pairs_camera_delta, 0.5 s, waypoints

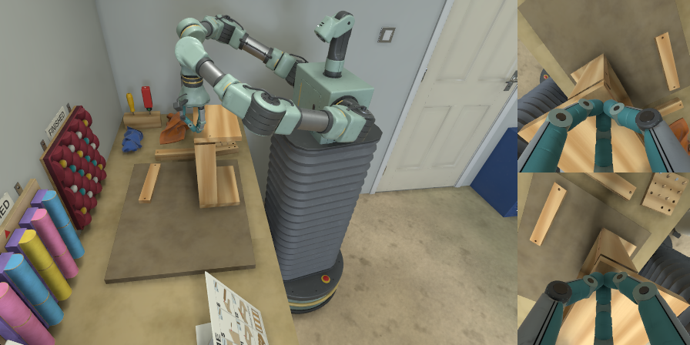R -240 -278 1146, -6 78 62, 99 -5 16, 0, tips 0 -8 148, 6 4 148, -7 4 148. L -205 -149 989, -6 77 63, -99 5 -16, 0, tips 0 8 148, 7 -4 148, -6 -4 148. Base. Camera 900, 6 -78 -63

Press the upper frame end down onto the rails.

R: position x=+7 y=+4 z=+3 thumb thumb_x=+0 thumb_y=+5 thumb_z=-3 index index_x=-8 index_y=-4 index_z=-4 middle middle_x=+7 middle_y=-4 middle_z=-4 | L: position x=+7 y=+3 z=+3 thumb thumb_x=+0 thumb_y=-6 thumb_z=-3 index index_x=-7 index_y=+4 index_z=-3 middle middle_x=+7 middle_y=+4 middle_z=-4 | base forward=+0 left=+0 turn_left=+0.0
